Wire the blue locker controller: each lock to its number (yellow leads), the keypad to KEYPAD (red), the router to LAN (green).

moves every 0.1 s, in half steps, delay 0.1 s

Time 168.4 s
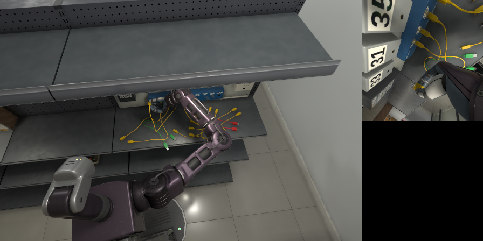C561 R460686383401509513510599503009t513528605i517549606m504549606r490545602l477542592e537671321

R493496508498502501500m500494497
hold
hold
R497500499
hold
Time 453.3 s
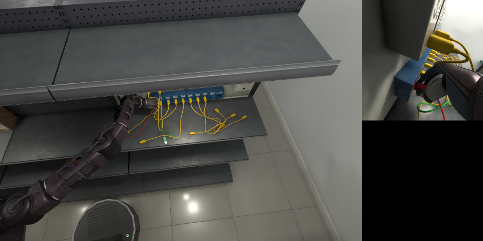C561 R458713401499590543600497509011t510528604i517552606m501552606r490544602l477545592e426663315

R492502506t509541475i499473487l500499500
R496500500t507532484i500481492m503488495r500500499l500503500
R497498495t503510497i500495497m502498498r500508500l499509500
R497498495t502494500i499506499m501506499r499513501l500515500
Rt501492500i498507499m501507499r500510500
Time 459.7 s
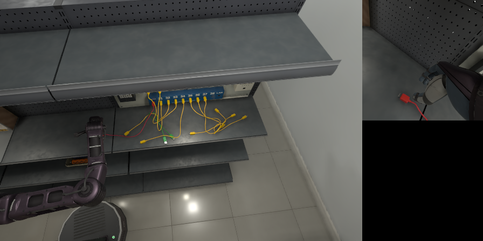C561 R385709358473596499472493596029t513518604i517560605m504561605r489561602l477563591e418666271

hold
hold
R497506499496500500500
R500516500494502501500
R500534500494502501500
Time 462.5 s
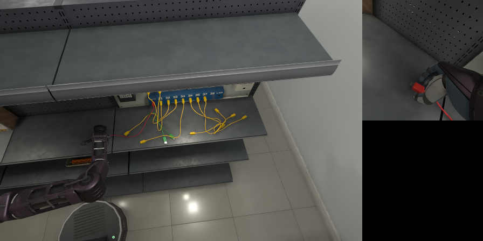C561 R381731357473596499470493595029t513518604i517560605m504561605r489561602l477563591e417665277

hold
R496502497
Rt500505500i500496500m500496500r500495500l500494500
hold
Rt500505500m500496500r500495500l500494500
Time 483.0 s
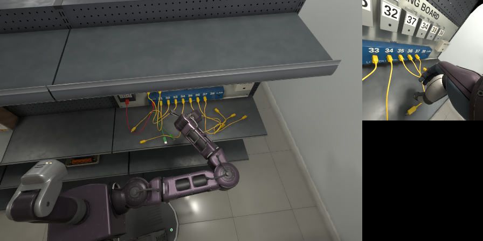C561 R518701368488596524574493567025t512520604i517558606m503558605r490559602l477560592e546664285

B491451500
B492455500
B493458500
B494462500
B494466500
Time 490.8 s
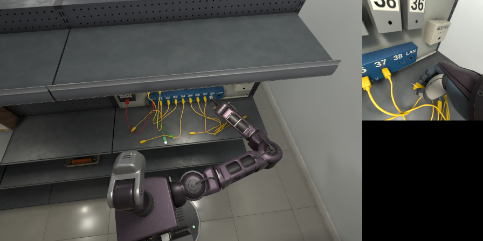C561 R548709386455585528580525555009t513528604i518549606m504550605r490545602l477545592e581662301

R471482457468512551500
R472488463464514548500
R474492468460514545500
R478496471461516543500
R480498474464514539500
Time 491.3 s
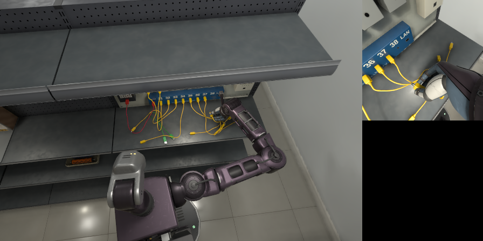C561 R541706377428568513568565534009t513528604i518549606m504550605r490545602l477545592e582662299

R483500480469512532500
R486500487478508523500
R491500491486506512500
R493500495494504505500
R496500497
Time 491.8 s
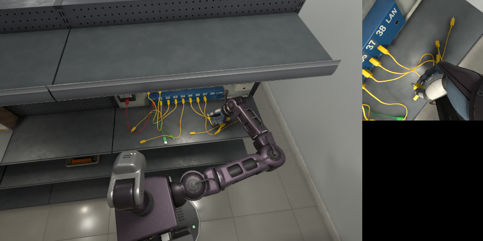C561 R538706373416554508554583513009t513528604i518549606m504550605r490545602l477545592e581662301

hold
hold
R497500499
B500497500
B498488500
B496476500
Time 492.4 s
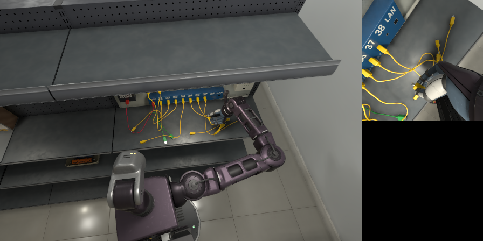C561 R538706373416554508554583512009t513528604i518549606m504550605r490545602l477545592e583662301

B495464501
B494456501
B493453501
B493454500
B495459500
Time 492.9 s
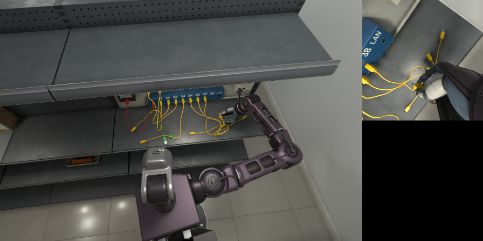C561 R557706376416553508554583512009t513528604i518549606m504550605r490545602l477545592e600662303

B496468500
B497481500
hold
hold
hold
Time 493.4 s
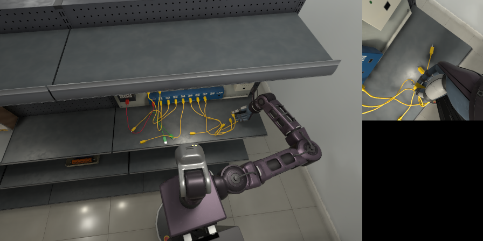C561 R571706378416553508554583513009t513528604i518549606m504550605r490545602l477545592e614662305

hold
hold
hold
hold
hold
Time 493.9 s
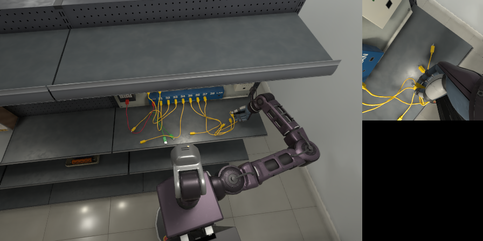C561 R571706378416553508554583512009t513528604i518549606m504550605r490545602l477545592e614662305

hold
R496500500
R493500499 B499497500
R486500498 B498494500
R481498499 B498492500
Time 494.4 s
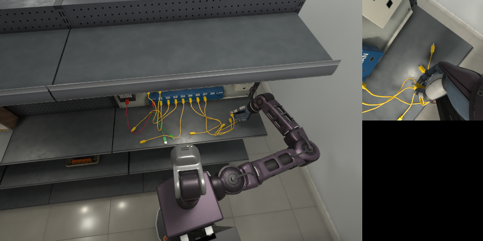C561 R570706378416554508554583513009t513528604i518549606m504550605r490545602l477545592e614662305

R479500499 B498490500
R472500499 B497488500
R468500499 B496486500
R470498498 B496486499
R470498498 B496485499
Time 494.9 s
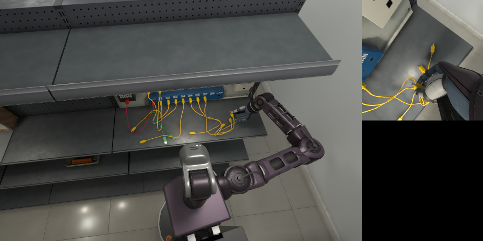C561 R570706378416554508554583512009t513528604i518549606m504550605r490545602l477545592e619662307

R467498497 B496485500
R465498498 B496485500
R468498499 B497487500
R473500500 B497489500
R475500500 B497490500
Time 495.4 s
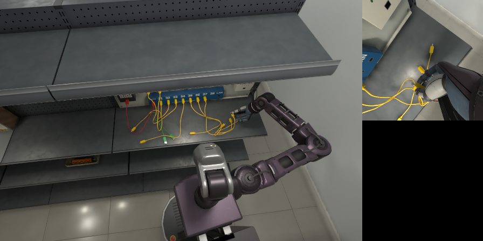C561 R571706377416553508554583512009t513528604i518549606m504550605r490545602l477545592e627661311

R479498499 B498492500
R486498498 B499494500
hold
hold
hold
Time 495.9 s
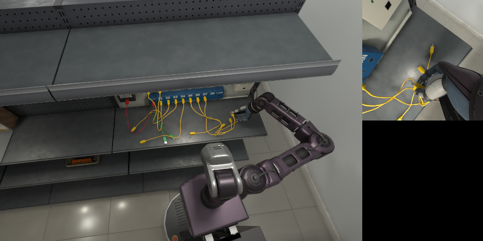C561 R571706378416553508554583512009t513528604i518549606m504550605r490545602l477545592e629661312

hold
hold
R499500498
hold
hold
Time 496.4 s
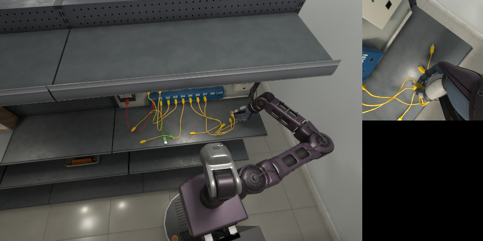C561 R571706378416553508554583512009t513528604i518549606m504550605r490545602l477545592e629661312

hold
hold
R491498505504502503500
R481498515506504508500
R461500529514506518500
R444506540518510527500
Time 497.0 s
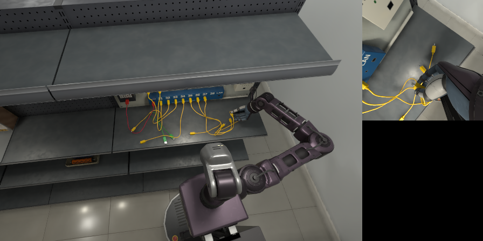C561 R569706379415551510552584514009t513528604i518549606m504550605r490545602l477545592e629661313

R431520549509510534500
R426534552496508536500
R436538547484506531500
R452532538479504524500
R471522526481502515500
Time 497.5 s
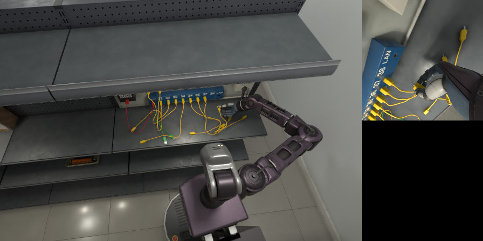C561 R552711392405526517528595510009t513528604i518549606m504550605r490545602l477545592e621664326

R481514516489500508500
R491506509495500503500
R497502506
R497500504
hold
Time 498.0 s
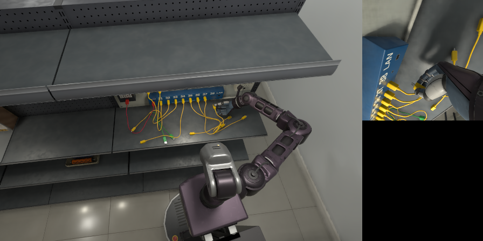C561 R549714396404522516522597502009t513528604i518549606m504550605r490545602l477545592e618666330

R497498499
R497498499
hold
hold
hold
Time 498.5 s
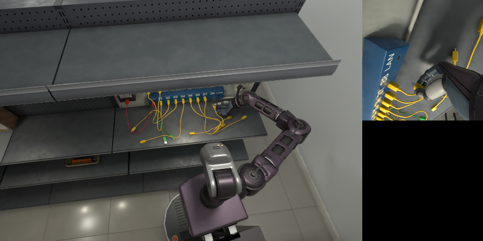C561 R549714396404522516523597502009t513528604i518549606m504550605r490545602l477545592e618666330

hold
hold
R498498496
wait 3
R498500514503500501500
R495500530507502501500
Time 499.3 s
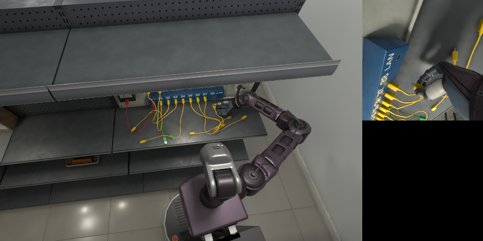C561 R549714397404522516522597503009t513528604i518549606m504550605r490545602l477545592e617666331

R494500537507502501500
R494500537504502500500
R496500531503502501500
R495500525
R496500518
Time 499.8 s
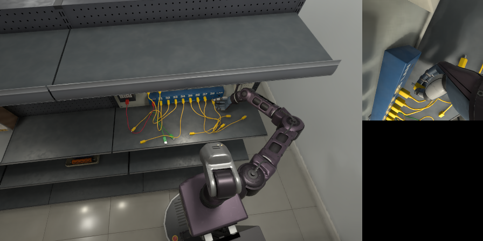C561 R548714405404520518522597506009t513528604i518549606m504550605r490545602l477545592e614667335

R497498511
R497498506
R497498506e493494508
hold
R497498504
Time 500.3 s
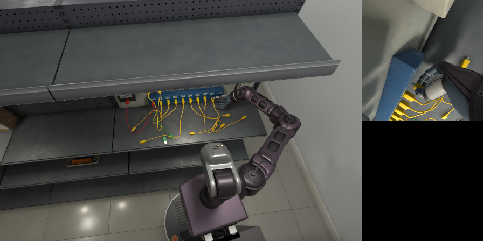C561 R548714408404520518522597506009t513528604i518549606m504550605r490545602l477545592e611667337

R499498503
R499498503
R496498502
R496500502
hold
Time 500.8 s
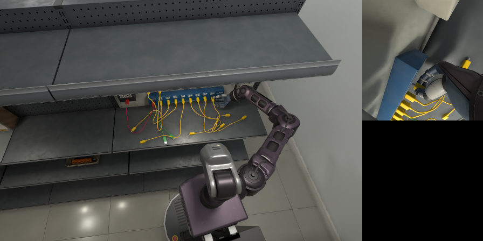C561 R548714409404520518522597506009t513528604i518549606m504550605r490545602l477545592e610667338

hold
hold
R496498505t503531485i498481491m500492496r501496498
R496496509t504536480i498478489m500490495r501495498
R495496512t505536480i498477489
R495496512
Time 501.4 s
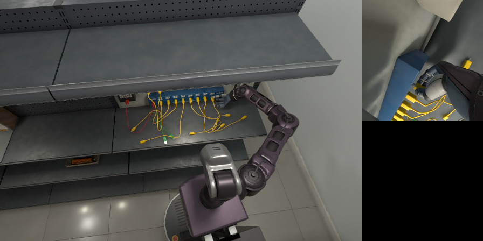C561 R548714410404520518522597506008t513529604i517549606m503549604r490544602l477545592e609667339

R496496509t505536480m501490496l500499500
hold
hold
hold
R495498512t505536479i500475488m501489495l500499500
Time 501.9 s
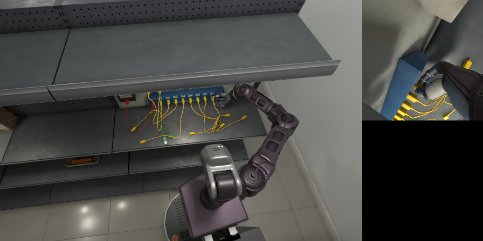C561 R548714410404520518522597506008t513529604i517550606m503549605r490544602l477544592e609667339

R494500514
R494500514
R494500514
hold
R494498510
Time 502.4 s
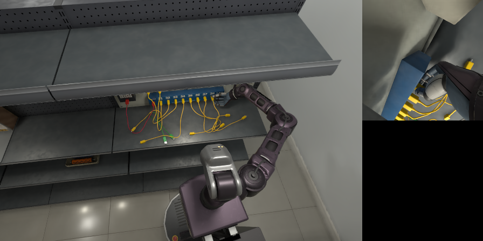C561 R547714411404520518522597506007t513529604i516550606m502549605r490544602l477543592e608668340

hold
hold
R497498506
R497500504t505536481i500475489
R497500499t503527488i500482493m502494497r500500499l499504500
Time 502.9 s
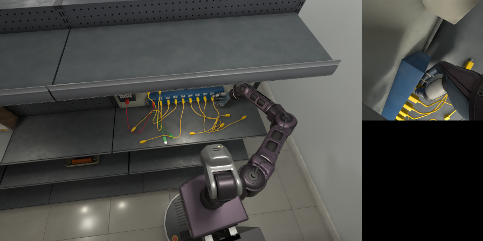C561 R548714411404520518522597506007t513529604i516550606m502549605r490544602l477543592e608667340

R498500496t501508497i501497498m501502499r500507500l499508500
Rt500493500i501507499m500508500r499512501l499515500
Rt500491500i501508499m500509500r500510500l500512500
Rt500490500i501508499m501507500r500509500l500508500
R498498496t500494500i500504499m501503500l501505500
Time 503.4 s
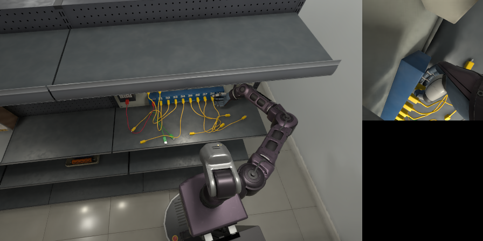C561 R547714411404520518522597506023t513522604i518558605m503558605r489556602l476558592e609667339

Rt500498500i500501500
R500498496
R507496492t500501500
R518494486i500499500
R531492477r500499500
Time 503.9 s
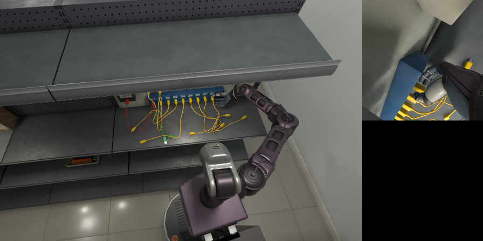C561 R549714410404520518522597506026t513520604i518559605m503559605r490559602l477560592e609667339

R539490471502498499500
R536490465509490495500
R528490467518480491500
R518488470528468485500
R512488476535460480500
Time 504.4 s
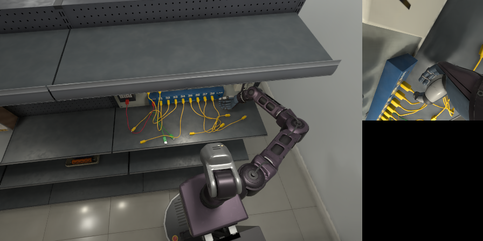C561 R557712403403523511525595516025t513520604i518558605m503559605r490558602l477560592e616666332

R510488479536454479500
R508490480536454479500
R506490481536454479500
R506488481538454478500
R504488482537454481500
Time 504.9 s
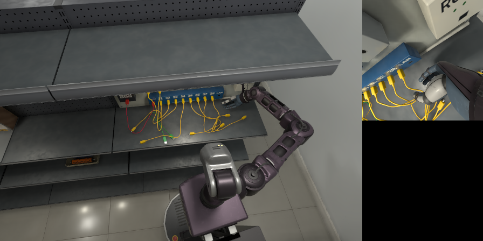C561 R560710398410541484526579556025t513520604i518558605m503559605r490558602l477560592e619665329

R503488480537454481500e509488491
R501490481536452479500
R501490481536454479500
R501490479535452480500
R502488478535452480500
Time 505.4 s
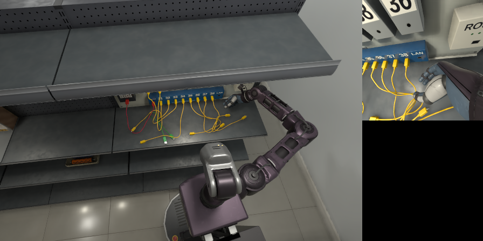C561 R562708392433566467506549587025t513520604i518558605m503559605r490558602l477560592e622663326

R502488478535452480500
R501488477535454480500
R501490477535452480500
R500490475535452480500
R502490474535452480500
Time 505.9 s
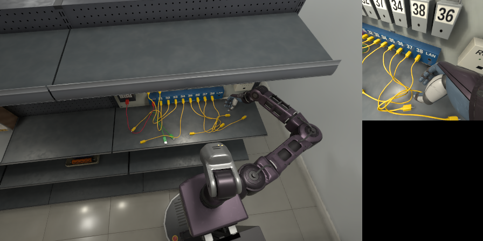C561 R564706387460586468474523594025t513520604i518558605m503559605r490558602l477560592e624662322

R501490472535452480500
R503490471535452480500
R503490471535454480500
R503492471531458482500
R501494477526464484500
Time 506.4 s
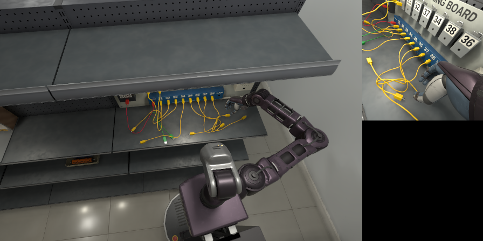C561 R566704381486598486440503580025t513520604i518558605m503559605r490558602l477560592e627662316

R500496482519476488500
R501496488511484492500
hold
hold
R497500499500500500500
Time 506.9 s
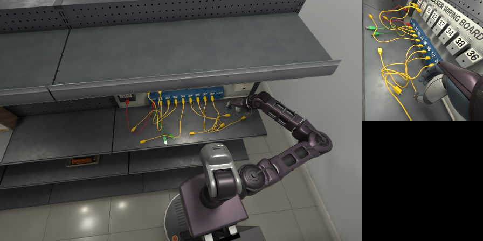C561 R567703379494600494430500572025t513520604i518558605m503559605r490558602l477560592e628662314

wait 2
R488504499496494500500t500504500i500495500m500496500r500495500l500495500
R475510500489486501500
R457520500481472499500m500496500
R438526498476462492500m500499500
R424530492476462476500t501513496i500493498m500497499e441498590
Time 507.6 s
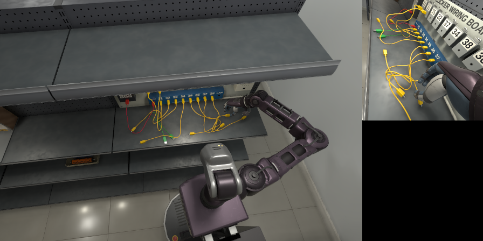C561 R562706378496599484421507561017t513524604i517553605m503555605r490553602l477556592e623663323

R418530486483468459500t500504499i500497499m500499500e428490591
R426526480495480446500t501513496i500492498m500496499
R436520477502492443500t500498501i500501500m500500501e422468570
R452514478508502446500t501507498i500497499m500497499e423454560
R467510481510506454500t499491503i500506502m500501501e433446544
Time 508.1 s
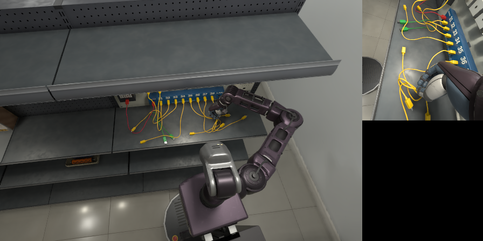C561 R546713374533592477419540543002t514534601i518547604m503552604r490553602l477556592e608659341

R480510483509506466500e448456529
R487510484507506474500m500502501e455462521
R494506488505504484500e470470511
R498504492503502492500i500501500e482480505
R499502494e496488500
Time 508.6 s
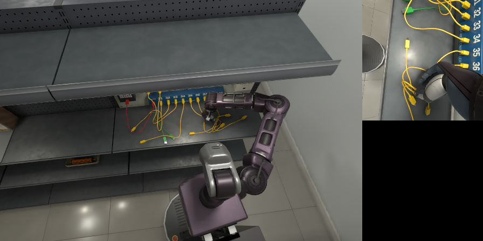C561 R542715371557580481437558551014t513526604i518553605m503553605r490553602l477556592e593648348

R500502496e497490499
Re497490499
hold
hold
hold
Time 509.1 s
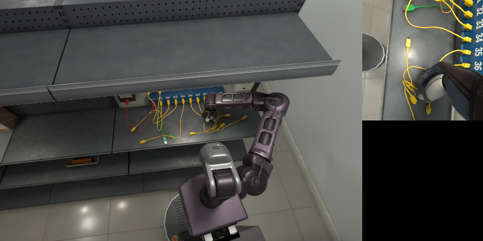C561 R543716371558579480437559551015t513525604i518553605m503553605r490553602l477556592e593646348

hold
R503508494t500501500l500499500
R508516489
R511520487
R511520487
R511518487
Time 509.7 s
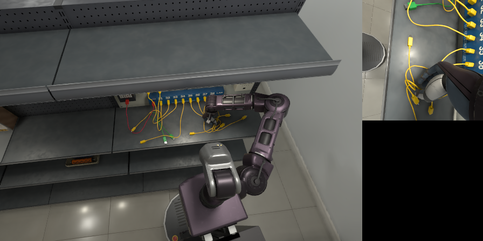C561 R544718369558579480437558551014t513526604i518553605m503553605r490553602l477555592e594647348

R511516490
R508514494e507500496
R506512495
R503506496
R503504496
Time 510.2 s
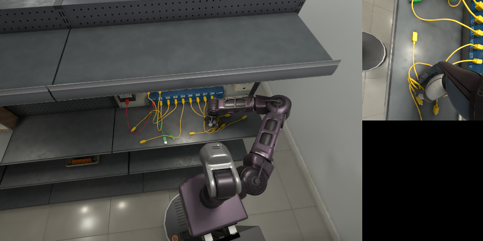C561 R547723368558579480437558551014t513526604i518553605m503553605r490553602l477555592e596649347

hold
hold
hold
Rt500505500i500495500m500495500r500495500l500494500
hold
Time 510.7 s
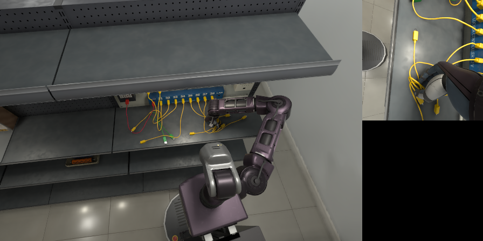C561 R548723368558579480437558551013t513527604i518552606m503552605r490552602l477554592e597649347

Ri500494500m500495500r500494500l500494500
Rt500504500i500494500m500495500r500494500l500494500
Rt500504500i500494500m500495500r500494500l500494500
Rt500504500i500494499m500495500r500494500l500494500
Rt500506500i500493499m500494500r500494499l500494499
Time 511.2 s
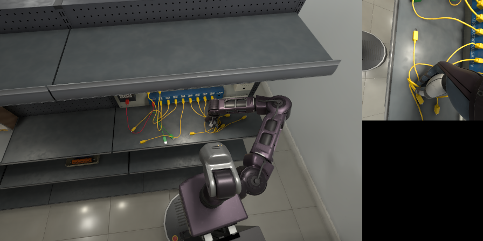C561 R548723368558579480437558551001t513531605i518545606m503545606r489543603l477544592e596649347

Rt500507499i500493498m500494499r500495499
Rt500506498i500496499m500497499
Rt501514495i499492497m500495497
Rt501520493i498490496m501494497r500499500
Rt502522492i498489495m501493496
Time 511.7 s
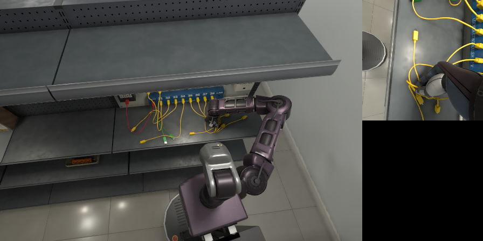C561 R548723368558579480437558551000t513531606i518543606m503542606r489539602l477540591e596649347

Rm501493497
hold
hold
R496498497499500498500t502517493i500490496m500495497r500502500l500502501
Rt501506497i501499499m500503498r500508501l499508501
Rt501493499i501511500m500511499r500514501l499515501
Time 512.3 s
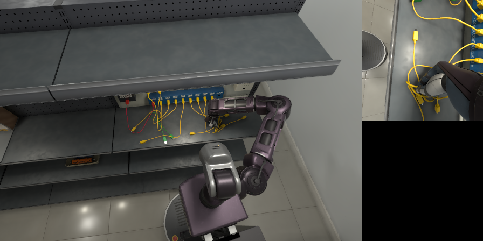C561 R547723368558579480437559550000t512533605i517544606m503543606r489541602l477542592e596649347

Rt500489500i501513500m501513500r500515500l500514500
Rt500487500i500513499m500513500
Rt500492500i500506500m500506500r500507499l501506499
R496494497t500497500
R493490499
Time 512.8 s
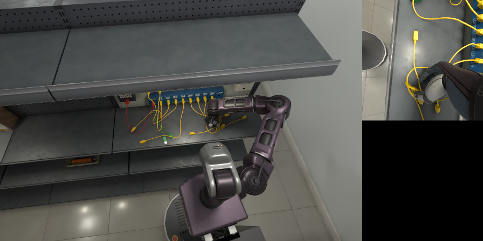C561 R547723368558579480437559550023t513522604i518558605m503557605r489557602l477557592e596648347

R490484498i500499500
R488482499
R488480499
R489480501
R491484500
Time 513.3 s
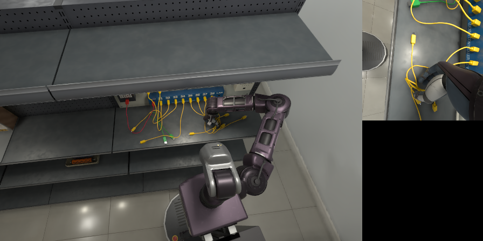C561 R545719368558579480437559550023t512522605i518557606m503557605r489557602l477558592e595647347

R495490498
R496494497
hold
hold
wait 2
R501498497506490508500
